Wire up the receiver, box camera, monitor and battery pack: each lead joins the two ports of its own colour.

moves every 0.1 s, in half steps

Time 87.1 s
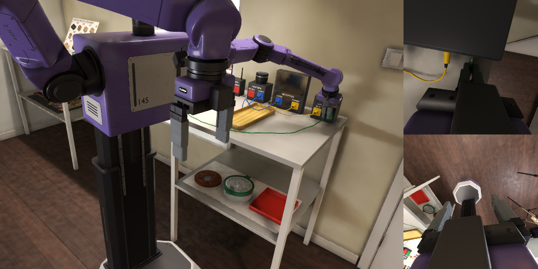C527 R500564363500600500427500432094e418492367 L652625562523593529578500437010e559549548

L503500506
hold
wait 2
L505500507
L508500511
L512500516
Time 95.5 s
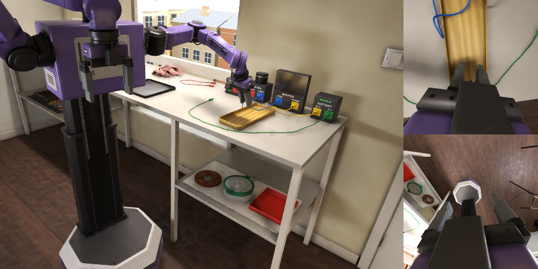C527 R441564424500600500425500433094e360492429 L554613561530593520556500417030e493544617

B492500509
B484500525
L499498504 B471499543
L494496515 B461498557
R492492517 B456498562
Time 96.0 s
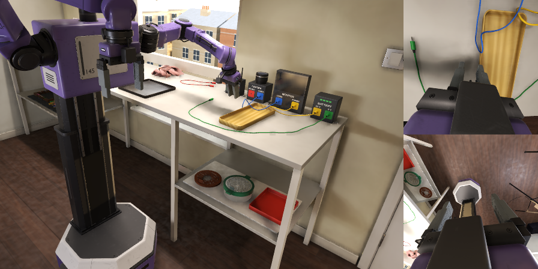C527 R447564441500600500435500424094e363493434 L539613593526593525567501426030e474544636

L493498509 B457498560
B462498554
L503500490 B471499542
R504504489 B484499523
R503502493 L505500493
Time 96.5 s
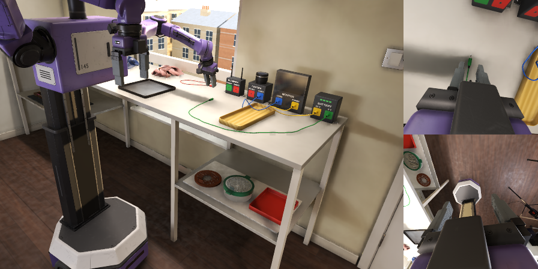C527 R447564462500600500448500415094e368492443 L516613626523593528577500437030e440543661

R503502493 L507502493
hold
hold
hold
L496498503
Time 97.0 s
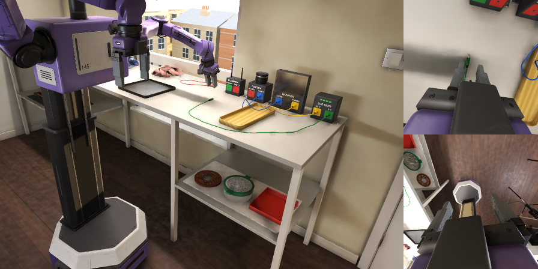C527 R448564461500600500447500415094e367492443 L517613624523593528577500437030e441544661

hold
hold
hold
hold
hold
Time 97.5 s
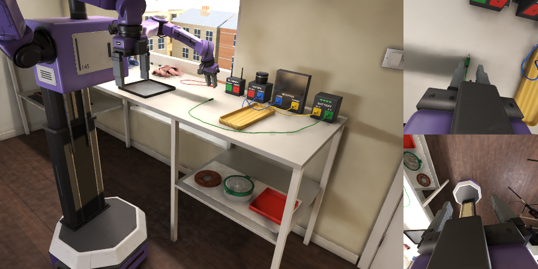C527 R448564461500600500447500415094e367492443 L517613624522593528577500437030e441544661

L498508502
L500522502
L500542502502500498500
L498560502503500495500
L497574505505502495500
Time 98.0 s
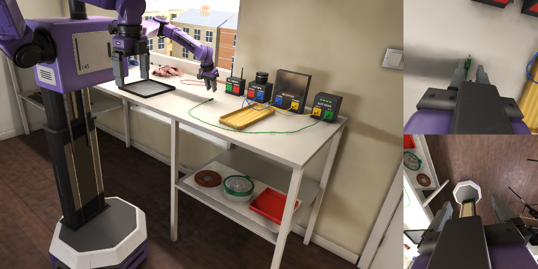C527 R448564461500600500447500415094e367492443 L517620625524593529577500437030e442544660

L497578505
L499568504503502495500
L499554504
L500534502
L498520500
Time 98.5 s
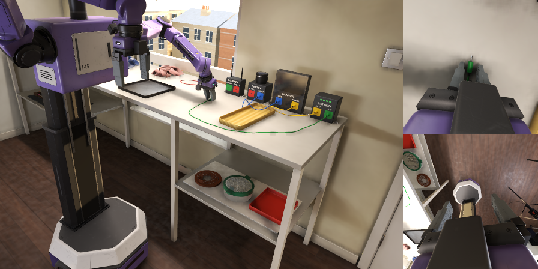C527 R448564461500600500447500415094e367492443 L517633626526592531577500436030e446546659

hold
hold
L500502500
L500502500500500500470
hold
hold
